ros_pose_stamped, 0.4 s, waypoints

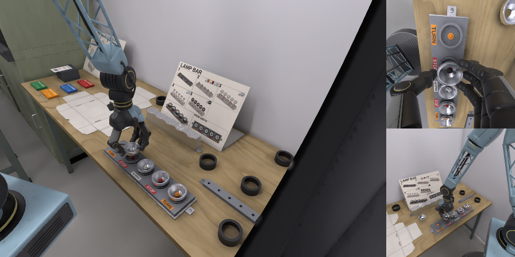R 500 -73 938, 2 -1 -100, 90 -43 2, 58, tips 0 -43 176, 30 23 178, 0 38 178, -30 25 178. Camera -55 -470 1487, 79 22 -58, 30 -95 4
pose: {position: {x: 0.5001, y: -0.0725, z: 0.9376}, orientation: {x: 0.846, y: 0.533, z: 0.005, w: 0.010}}
gripper: {position: 0.0577}
thumb: {thumb_x: 0.0000, thumb_y: -0.0428, thumb_z: 0.1758}
index: {index_x: 0.0303, index_y: 0.0233, index_z: 0.1781}
middle: {middle_x: 0.0000, middle_y: 0.0381, middle_z: 0.1781}
ring: {ring_x: -0.0303, ring_y: 0.0248, ring_z: 0.1784}

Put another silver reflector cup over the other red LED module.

pose: {position: {x: 0.4982, y: -0.0713, z: 0.9270}, orientation: {x: 0.847, y: 0.532, z: 0.005, w: 0.009}}
gripper: {position: 0.0431}
thumb: {thumb_x: 0.0000, thumb_y: -0.0347, thumb_z: 0.1742}
index: {index_x: 0.0303, index_y: 0.0188, index_z: 0.1769}
middle: {middle_x: 0.0000, middle_y: 0.0345, middle_z: 0.1772}
ring: {ring_x: -0.0303, ring_y: 0.0195, ring_z: 0.1770}
